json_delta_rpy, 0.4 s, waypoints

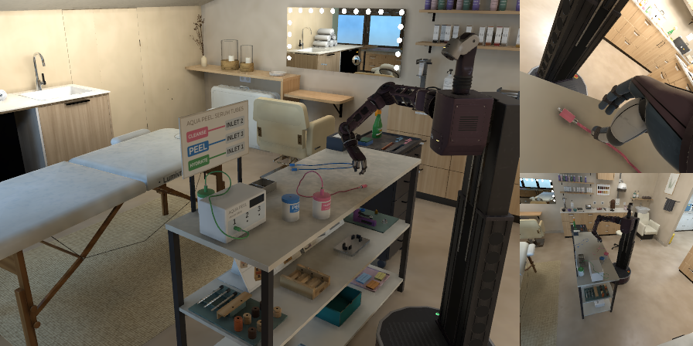R 331 -323 948, 0 0 -100, -48 88 0, 26, tips 12 20 104, 20 58 105, 5 59 105, -9 34 55, -18 33 50. Base. Camera 806 1717 1713, -1 -94 -35, -100 1 0

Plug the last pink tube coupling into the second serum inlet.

{"arm": {"position": {"x": -22.4, "y": -4.5, "z": -74.8}, "rotation": {"roll": 0.1, "pitch": 0.1, "yaw": -2.6}, "thumb": {"thumb_x": -0.7, "thumb_y": 0.0, "thumb_z": 0.0}, "middle": {"middle_x": 0.0, "middle_y": 0.5, "middle_z": 0.0}, "ring": {"ring_x": -0.1, "ring_y": 0.3, "ring_z": 0.0}, "little": {"little_x": 0.3, "little_y": 0.0, "little_z": 0.1}}, "base": {"forward": 0.0, "left": -0.1, "turn_left": 0.0}}
